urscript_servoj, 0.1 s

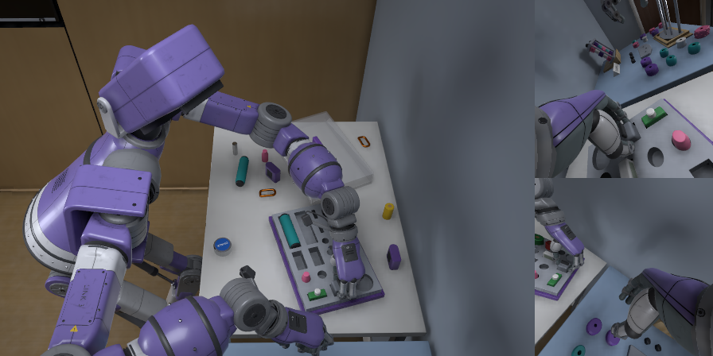R joints 108 99 -79 131 68 -58 39, 420 -361 192, 0 0 -100, 100 0 0, 44, tips 15 17 125, 24 76 125, 6 76 126, -10 40 66. L joints 98 5 -82 68 80 -50 -18, 535 -157 49, -1 -3 -100, -25 97 -2, 28, tips 15 -24 124, 24 -67 125, 6 -67 125, -10 -43 56. Torso joints 381. Base. Camera 350 -761 1141, 1 66 -75, 100 -1 0
servoj([1.8873, 1.7291, -1.3706, 2.2923, 1.1946, -1.0152, 0.6877]) # right
rq_move(138) # right
set_thumb([0.015, 0.017, 0.125]) # right
set_index([0.024, 0.076, 0.125]) # right
set_middle([0.006, 0.076, 0.126]) # right
set_ring([-0.010, 0.040, 0.066]) # right
servoj([1.7071, 0.0937, -1.4322, 1.1869, 1.3915, -0.8759, -0.3214]) # left
rq_move(180) # left
set_thumb([0.015, -0.024, 0.124]) # left
set_index([0.024, -0.067, 0.125]) # left
set_middle([0.006, -0.067, 0.125]) # left
set_ring([-0.010, -0.043, 0.056]) # left
set_torso([0.381])
set_base([0.000, 0.000, 0.0000])

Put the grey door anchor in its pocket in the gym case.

rq_move(137) # right
set_index([0.024, 0.075, 0.125]) # right
servoj([1.7057, 0.0932, -1.4321, 1.1853, 1.3913, -0.8751, -0.3224]) # left
rq_move(176) # left
set_thumb([0.015, -0.022, 0.124]) # left
set_index([0.024, -0.068, 0.125]) # left
set_middle([0.006, -0.068, 0.125]) # left
